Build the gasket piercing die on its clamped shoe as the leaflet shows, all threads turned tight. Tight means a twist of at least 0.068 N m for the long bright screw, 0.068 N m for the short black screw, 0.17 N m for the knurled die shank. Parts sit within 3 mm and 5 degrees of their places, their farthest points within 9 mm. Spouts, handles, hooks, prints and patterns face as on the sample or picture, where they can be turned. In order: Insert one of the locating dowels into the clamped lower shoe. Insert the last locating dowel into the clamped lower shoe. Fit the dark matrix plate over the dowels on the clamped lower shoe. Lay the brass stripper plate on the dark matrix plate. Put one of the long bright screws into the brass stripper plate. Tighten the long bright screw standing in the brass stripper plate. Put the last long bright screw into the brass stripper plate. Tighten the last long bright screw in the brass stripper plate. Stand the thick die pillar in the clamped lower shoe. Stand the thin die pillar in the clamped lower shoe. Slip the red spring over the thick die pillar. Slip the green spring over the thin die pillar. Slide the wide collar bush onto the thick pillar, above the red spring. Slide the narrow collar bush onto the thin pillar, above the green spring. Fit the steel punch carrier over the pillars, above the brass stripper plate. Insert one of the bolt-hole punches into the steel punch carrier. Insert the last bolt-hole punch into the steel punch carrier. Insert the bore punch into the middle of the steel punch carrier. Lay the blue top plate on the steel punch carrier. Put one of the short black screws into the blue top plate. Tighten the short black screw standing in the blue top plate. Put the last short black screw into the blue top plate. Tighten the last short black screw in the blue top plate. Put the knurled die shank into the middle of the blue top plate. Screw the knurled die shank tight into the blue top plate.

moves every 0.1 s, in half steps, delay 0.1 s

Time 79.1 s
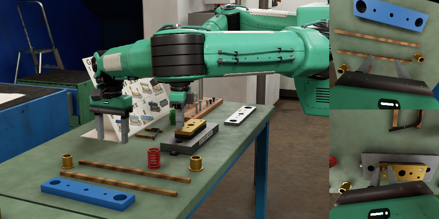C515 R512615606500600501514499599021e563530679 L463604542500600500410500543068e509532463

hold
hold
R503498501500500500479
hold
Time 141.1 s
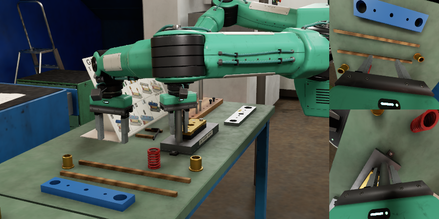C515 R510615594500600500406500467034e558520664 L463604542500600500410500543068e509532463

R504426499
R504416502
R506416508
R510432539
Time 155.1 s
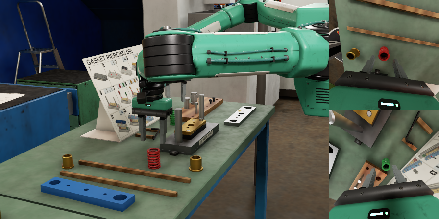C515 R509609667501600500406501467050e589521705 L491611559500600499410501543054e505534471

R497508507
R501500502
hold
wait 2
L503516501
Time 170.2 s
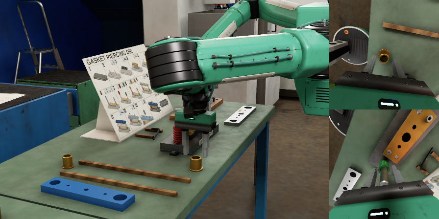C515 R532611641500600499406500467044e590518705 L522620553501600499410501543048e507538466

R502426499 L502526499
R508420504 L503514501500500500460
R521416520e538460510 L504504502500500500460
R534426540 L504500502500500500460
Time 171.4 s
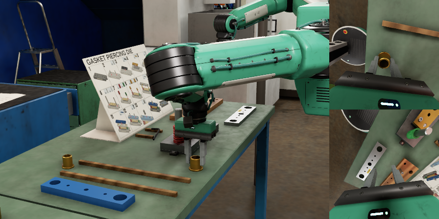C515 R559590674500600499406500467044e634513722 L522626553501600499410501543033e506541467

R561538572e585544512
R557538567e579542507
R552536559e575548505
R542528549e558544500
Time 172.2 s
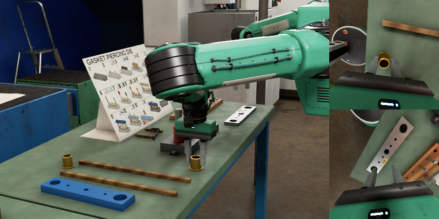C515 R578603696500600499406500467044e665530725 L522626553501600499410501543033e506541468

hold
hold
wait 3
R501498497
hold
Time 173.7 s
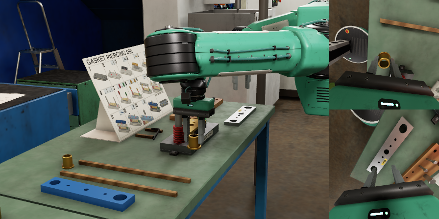C515 R578603696501600500406500467044e664531725 L521611557501600499411501546033e506533469

L486424555500510500500e481462551
L484430562500512500500e480466557
L483436567500514500500e481466566
L480448574500514500500e482470573
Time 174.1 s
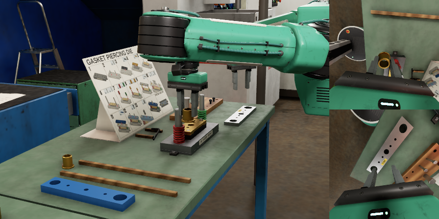C515 R578603696501600500406500467044e664531725 L516593572501600499416502554033e502525480

L479462579501514502500
L480484574501514502500
L483502560501512502500
L488510539501508502500
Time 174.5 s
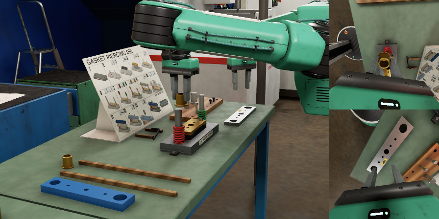C515 R578603696501600499406500467044e664530725 L512587589501600498422501563033e498520497

L495510521
L499506506502502499500
L500500500
hold
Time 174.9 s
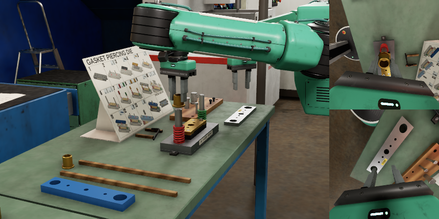C515 R578603696501600499406500467044e665530725 L510589594501600499424501565033e497521503

hold
L501504494
L501514494
L501524494
L502534496
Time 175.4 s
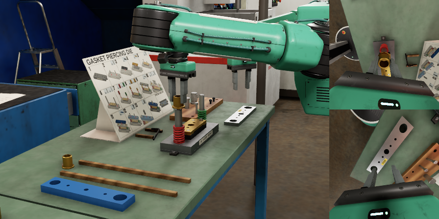C515 R578603696501600499406500467044e665530725 L510590594501600499424501565033e497522503

L502548499
L502552499e497520509
L502542499e498516511
L503526498
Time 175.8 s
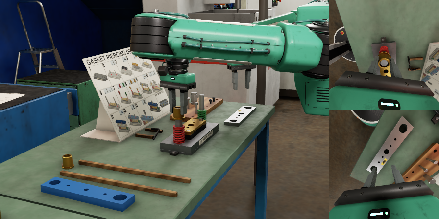C515 R578603696501600499406500467044e665531725 L510601593501600499424501565033e496527504

L503516498
L502512499
hold
hold
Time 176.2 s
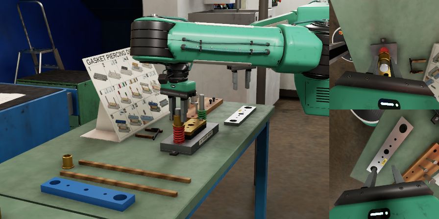C515 R578603696501600499406500467044e665531725 L510605593501600499424501565033e496529504

hold
L502498499
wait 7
L502498499500500500510
hold
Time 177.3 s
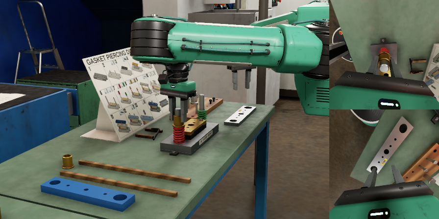C515 R578603696501600499406500467044e665531725 L510605593501600499424501565033e496529505

hold
L501490497
L502474496
L502450496
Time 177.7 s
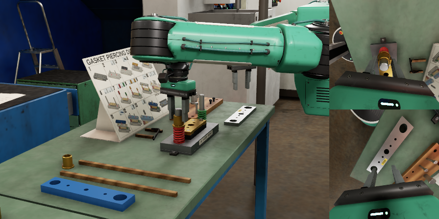C515 R578603696501600499406500467044e665531725 L510604594501600499424501565043e496529505

L501428497
L477440487501500502503
L439472474
L412502466
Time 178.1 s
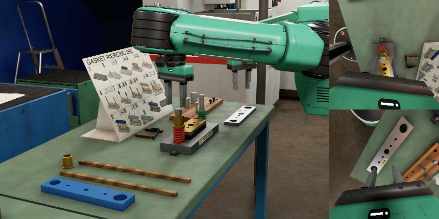C515 R578603696500600499406500467044e665531725 L506592592500600499424500565046e497523502

L403520464e503516472
L405528463e503512479
L409528465e502516484
L408530463
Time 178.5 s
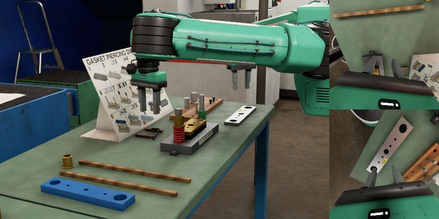C515 R578603696501600499406500467044e665531725 L485597584501600499424501565046e498526494

L408530463
R501498497 L408532463
L409532465
L407530466
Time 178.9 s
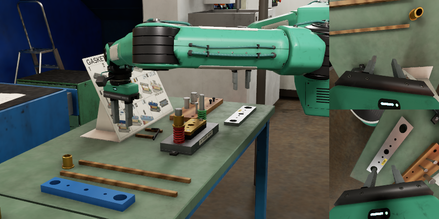C515 R578603696500600499406500467044e665531725 L467603578501600499424501565046e498531492

L406528464
L409528465
L407528466
L413526467
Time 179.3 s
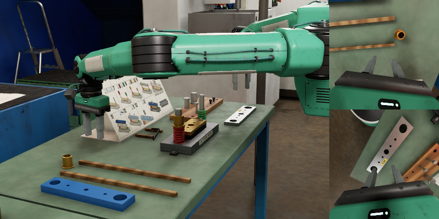C515 R578603696501600499406500467044e665531725 L443611569501600499424501565046e497536495

L419522470
L439514478
L461508485
L480502492
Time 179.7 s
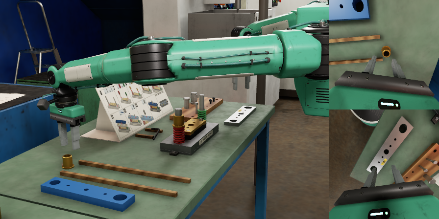C515 R577603696501600499406500467044e665531725 L428615564501600499424501565046e495541502

hold
hold
hold
L502500499
L502514499
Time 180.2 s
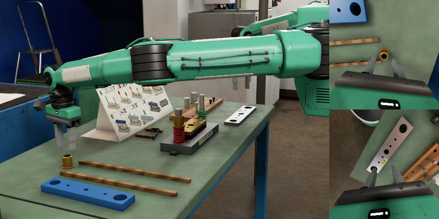C515 R578603696501600499406500467044e665531725 L425616563500600499424500565046e495542504

L503530501
L502538499
L502538499
L502528499
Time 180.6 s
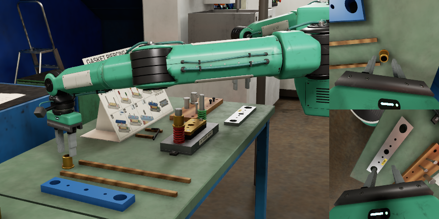C515 R578603696501600499406500467044e665531725 L425621563500600499424500565046e495545505

L502516499500500500500
L503506498
hold
hold
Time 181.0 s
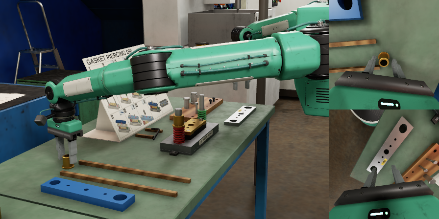C515 R578603696501600499406500467044e665531725 L425626563500600499424501565046e495548506

L502498499500500500460
L502498499500500500460
L502498499500500500465
hold
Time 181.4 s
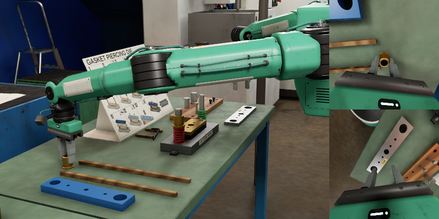C515 R578603696501600499406500467044e665531725 L425626563500600499424501565028e495548506

hold
hold
L502486499
L506472501
L522450512e498466494
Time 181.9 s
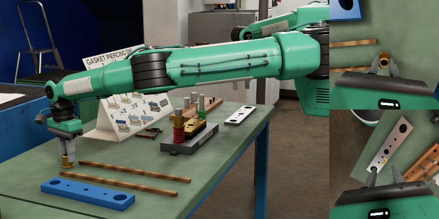C515 R578603696501600499406500467044e665531725 L425625563500600499424501565028e495547506

L542432527e498454489
L561432541e499464488
L575446551e502470492
L579454556e499472503
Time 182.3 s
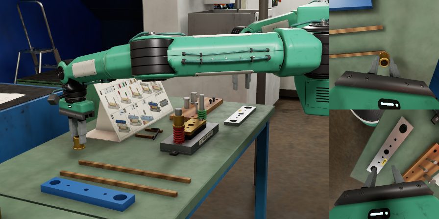C515 R578603696501600499406500467044e665531725 L436612570500600499424500565028e495539502

L580458557
L582464558
L584466557
L584468557
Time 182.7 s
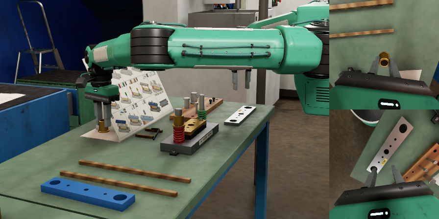C515 R578603696501600499406500467044e665531725 L453604584500600499424501565028e496533502

L585470558
L585472561
L584472559
L585474558e501478548
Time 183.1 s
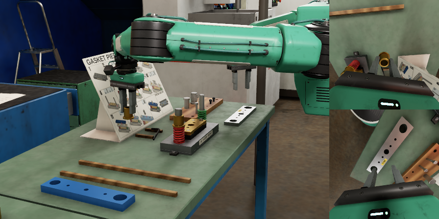C515 R578603696501600499406500467044e665531725 L470598595500600499424501565028e496529507

L585476558e501480552
L586476560
L585478558
L585480558
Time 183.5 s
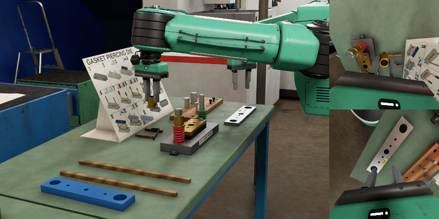C515 R578603696501600499406500467044e665531725 L491592611500600499424501565028e496525518

L585480558
L585482558
L585484558
L588486559e520488576
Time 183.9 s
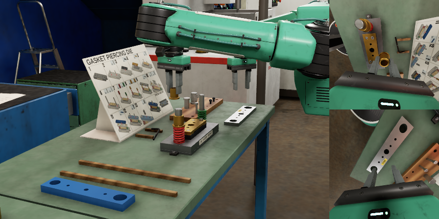C515 R578603696501600499406500467044e665531725 L507589623500600499424501565028e498522532

L587488557e524488578
L576492552e524494571
L566498545
L546502529
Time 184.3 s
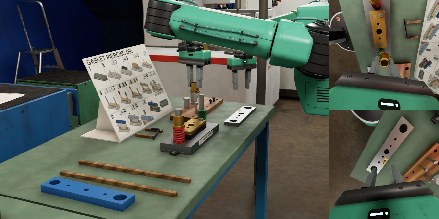C515 R578603696501600499406500467044e665531725 L526587636500600499424501565028e503520548

L523506513
L509504503
hold
hold
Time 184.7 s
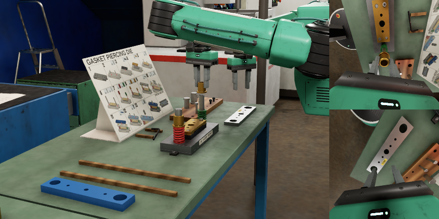C515 R578603696501600499406500467044e664531725 L532588641500600499424500565028e505520554

hold
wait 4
L501504494
L500514493
L501524494
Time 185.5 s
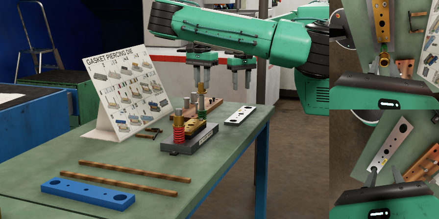C515 R578603696501600499406500467044e664531725 L532590641500600499424500565028e505520554

L501534497
L501546497
L501550497
L501540497
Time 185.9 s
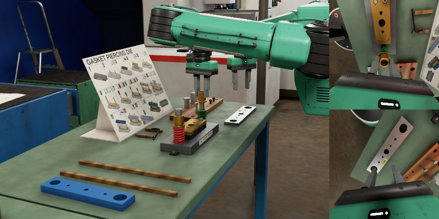C515 R578603696501600499406500467044e664531725 L532599641500600499424501565028e504525554

L501528497
L501518497
L502510496
L502504496
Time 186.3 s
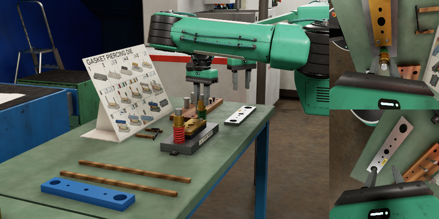C515 R578603696501600499406500467044e664531725 L532605641500600499424500565028e504529555

hold
hold
L501498497
hold
hold
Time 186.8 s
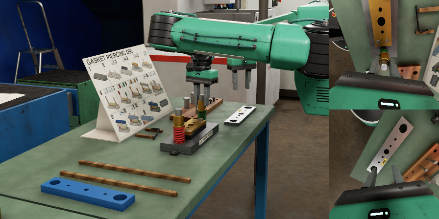C515 R578603696501600499406500467044e664531725 L532605641500600499424500565028e504529555

hold
L501498497500500500510
hold
hold
hold
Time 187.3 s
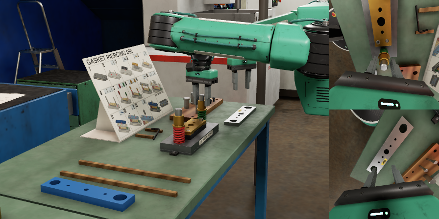C515 R578603696501600499406500467044e664531725 L532605641500600499424501565038e504529555

R502502496500504500525 L502494496
R500510493500514500500 L502486496
R498520487500528500500 L501470497
R498532479500544500500 L501450497
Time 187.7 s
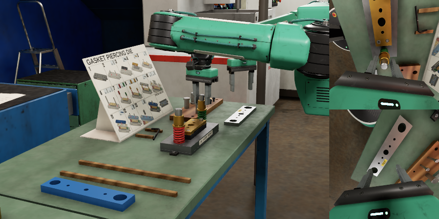C515 R578605696500600499404500472069e664531725 L532604641500600499424501565038e504529555

R499542474500558500500 L497436488500496500532
R499548474500564500500 L482430466500488500500
R498546472500562500500e472504505 L466436446500480500500
R498536475500552500500e473500503 L454458425500472500500
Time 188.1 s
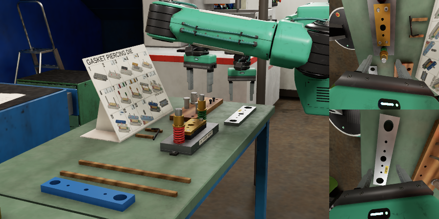C515 R577614691500600499401501513069e659533726 L530591638500600499421500562070e503522550

R498524482500538500500 L446480413500466500500
R501516490500524500500 L444494410499464498500
R501508494501512502500 L445504412499466498500
L445508412500466500500e490502410
